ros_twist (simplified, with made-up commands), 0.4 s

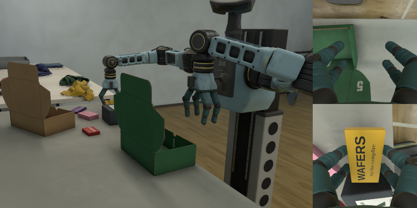R 371 -549 841, 1 0 -100, -98 21 -1, 50, tips 19 -33 131, 19 33 131, -19 33 131, -19 -33 131. L 336 199 970, 0 0 -100, 0 100 0, 67, tips 19 41 131, 19 -42 131, -19 -41 131, -19 41 131. Base. Camera 843 875 1210, -45 -86 -24, -89 46 2

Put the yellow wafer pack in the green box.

right_twist: {linear: {x: 0.000, y: 0.118, z: 0.143}, angular: {x: 0.00, y: -0.01, z: -0.23}}
right_gripper: {position: 0.035}
right_thumb: {thumb_x: 0.000, thumb_y: 0.000, thumb_z: 0.000}
right_index: {index_x: 0.000, index_y: 0.000, index_z: 0.000}
right_middle: {middle_x: 0.000, middle_y: 0.000, middle_z: 0.000}
right_ring: {ring_x: 0.000, ring_y: 0.000, ring_z: 0.000}
left_twist: {linear: {x: 0.000, y: 0.000, z: 0.000}, angular: {x: 0.00, y: 0.00, z: 0.00}}
left_gripper: {position: 0.066}
left_thumb: {thumb_x: 0.000, thumb_y: 0.000, thumb_z: 0.000}
left_index: {index_x: 0.000, index_y: 0.000, index_z: 0.000}
left_middle: {middle_x: 0.000, middle_y: 0.000, middle_z: 0.000}
left_ring: {ring_x: 0.000, ring_y: 0.000, ring_z: 0.000}
cmd_vel: {linear: {x: 0.000, y: 0.000}, angular: {z: 0.000}}
